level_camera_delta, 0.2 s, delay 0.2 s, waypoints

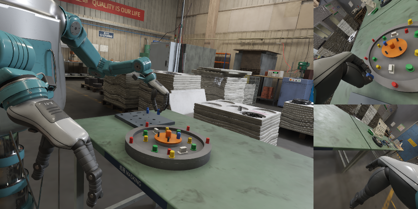R -131 205 289, 0 100 0, 94 0 -34, 96, tips 15 -12 123, 21 106 124, 4 106 125. L 30 220 913, 0 100 1, -97 -1 23, 6, tips 16 -35 124, 23 -57 125, 6 -55 125. Base. Camera 342, 2 21 98, 100 -9 0

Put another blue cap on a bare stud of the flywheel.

R500500500500500500500 L530500404499501500494t501487495i498508497m500505498 B500500500
